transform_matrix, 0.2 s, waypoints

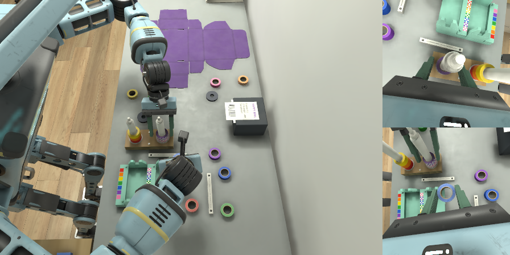R 534 -76 110, -8 58 -81, 99 15 1, 41. L 469 52 58, 1 -57 -82, -100 0 0, 58. Base. Camera 574 -431 882, 0 52 -85, 100 -1 -1
right matrix: -0.130 0.988 -0.079 0.534 0.804 0.152 0.575 -0.076 0.580 0.011 -0.814 0.110; gripper: 0.041
left matrix: 0.002 -1.000 0.005 0.469 -0.821 -0.005 -0.571 0.052 0.571 -0.003 -0.821 0.058; gripper: 0.058
base: 0.000 0.000 0.000

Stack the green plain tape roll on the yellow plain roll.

right matrix: -0.124 0.989 -0.078 0.508 0.801 0.147 0.580 -0.041 0.585 0.009 -0.811 0.144; gripper: 0.037
left matrix: 0.014 -1.000 0.011 0.470 -0.821 -0.017 -0.571 0.053 0.571 -0.001 -0.821 0.062
